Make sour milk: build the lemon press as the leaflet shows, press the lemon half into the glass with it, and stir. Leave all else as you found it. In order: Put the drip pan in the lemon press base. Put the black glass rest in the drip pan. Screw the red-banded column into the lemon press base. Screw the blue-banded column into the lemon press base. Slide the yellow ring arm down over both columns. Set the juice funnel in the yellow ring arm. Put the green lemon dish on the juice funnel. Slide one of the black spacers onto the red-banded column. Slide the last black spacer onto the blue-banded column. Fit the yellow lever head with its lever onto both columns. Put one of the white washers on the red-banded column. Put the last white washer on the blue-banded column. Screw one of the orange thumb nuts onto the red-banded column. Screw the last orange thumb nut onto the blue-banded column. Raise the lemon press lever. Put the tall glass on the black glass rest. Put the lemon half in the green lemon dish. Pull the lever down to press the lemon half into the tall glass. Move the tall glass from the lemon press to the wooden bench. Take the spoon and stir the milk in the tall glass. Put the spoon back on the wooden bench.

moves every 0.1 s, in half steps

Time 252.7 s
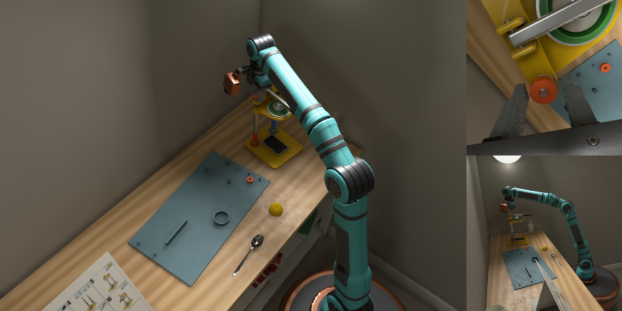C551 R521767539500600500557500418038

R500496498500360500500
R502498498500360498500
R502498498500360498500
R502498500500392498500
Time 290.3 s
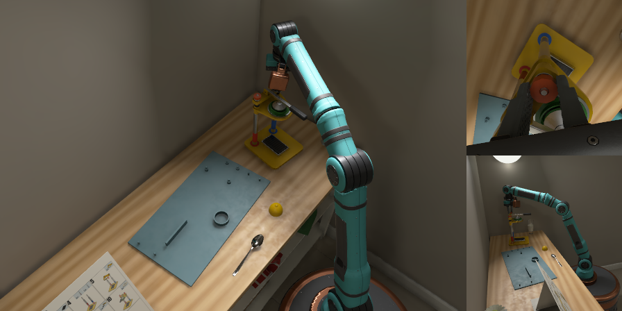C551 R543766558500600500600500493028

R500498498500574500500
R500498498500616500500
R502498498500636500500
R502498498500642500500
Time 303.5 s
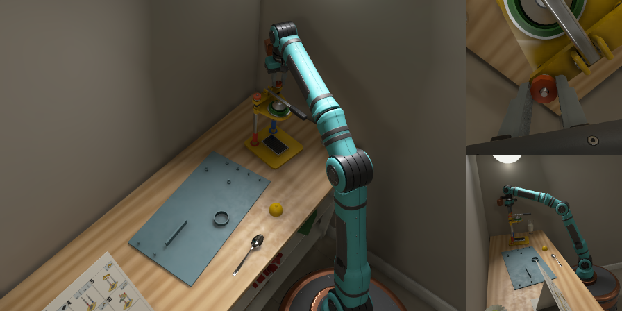C551 R543767558500600500403500475027

R500498498500546500500
R500498498500592500500
R500498498500626500500
R500498498500638500500
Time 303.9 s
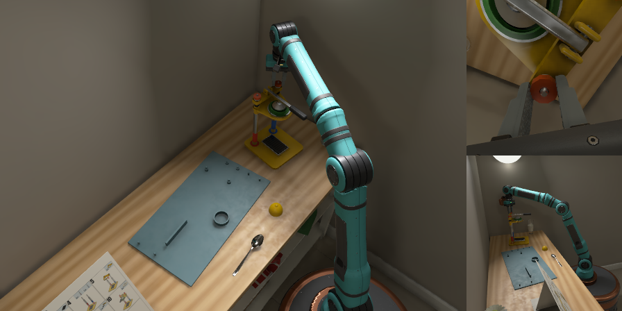C551 R543767558500600500401500515027

R500498498500460500500
hold
hold
hold
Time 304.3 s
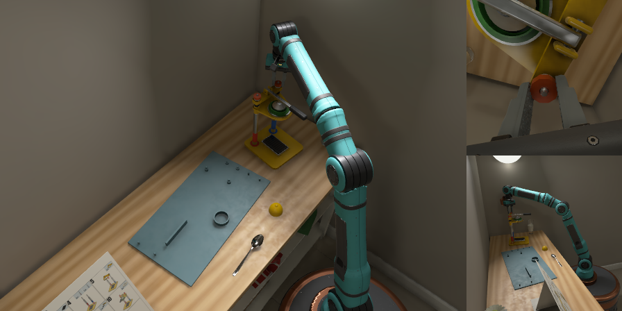C551 R543767558500600500400500510027

hold
R499498496500510500500
R499498496500532500500
R499498496500550500500
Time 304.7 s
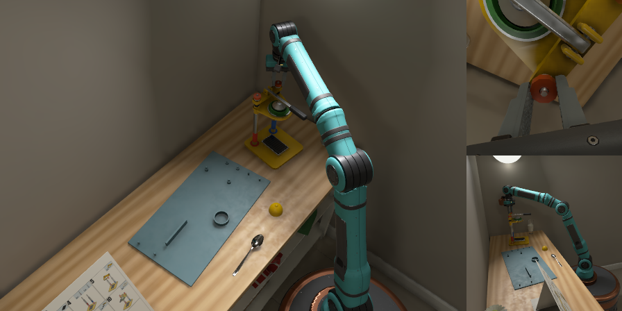C551 R543767558500600500400500504027

R499498496500556500500
R501498496500556500500
R501498496500556500500
R501498496500556500500
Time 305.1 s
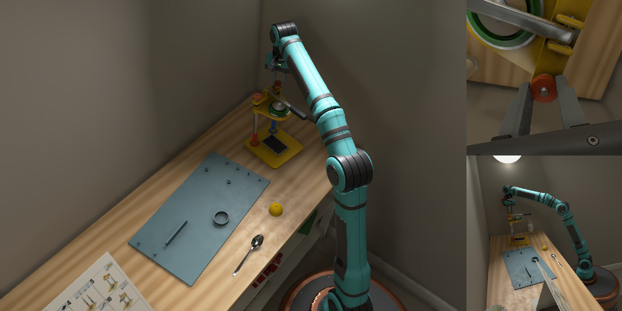C551 R543767558500600500406500534027

R501498496500558500500
R501498496500558500500
R501498496500554500500
R501498496500540498500
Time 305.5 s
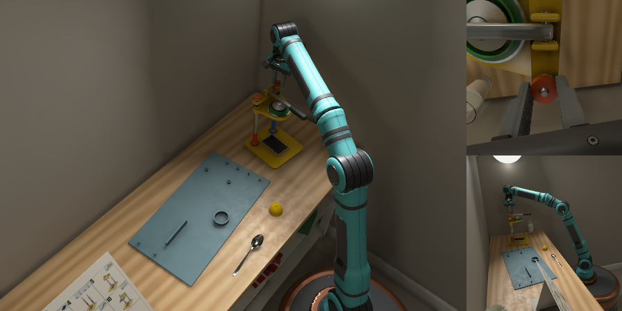C551 R543767558499600500421499561027

hold
hold
hold
hold
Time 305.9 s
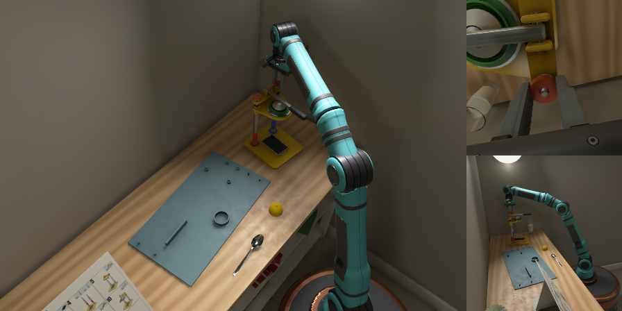C551 R543767558499600500426500568027

R500498498500500500500
hold
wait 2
R502498498500516498515
R502494498500528498500
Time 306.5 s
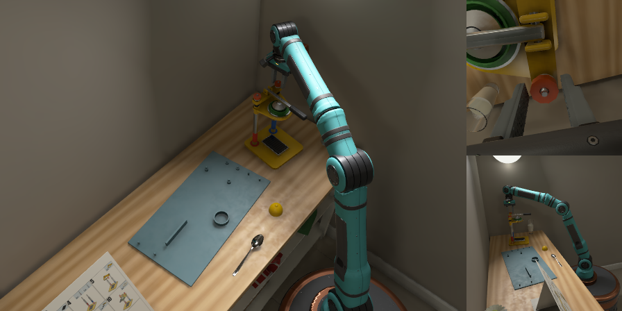C551 R543767558500600500429500571042

R502476498500528498500
R501454496502518498540
R498440490510510488540
R495436481522510474540
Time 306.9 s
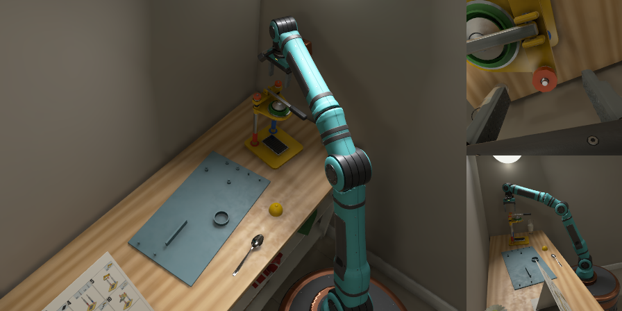C551 R543761558504600502438500578082

R488442453539514457528
R481450428551520444500
R479466404562522436500
R482482394568520433500
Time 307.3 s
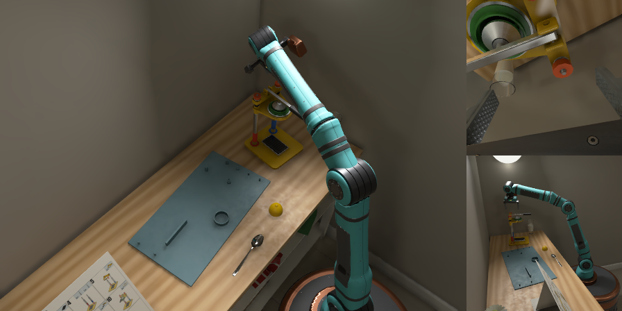C551 R540753547535589528446495584110

R491504390572518435500
R499520389573516439500
R512538394575512442500
R522550403576510444500
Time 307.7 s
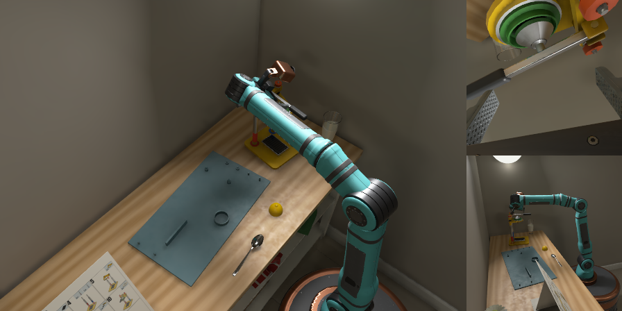C551 R540757529565553554449477583110

R533556419576506446500
R538556437571504451500
R538542461558502460500
R534526484544502470500
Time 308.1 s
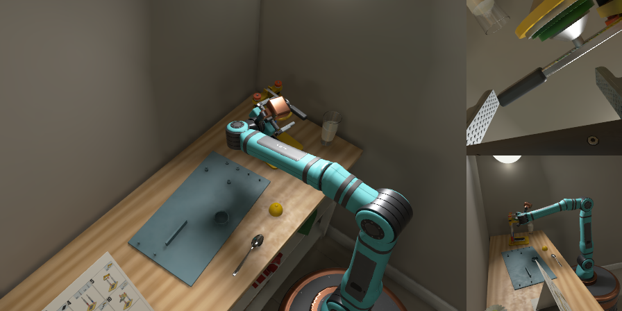C551 R546766519575509565443461572110

R524510496526502483500
hold
R506498499504500497500
R504496499
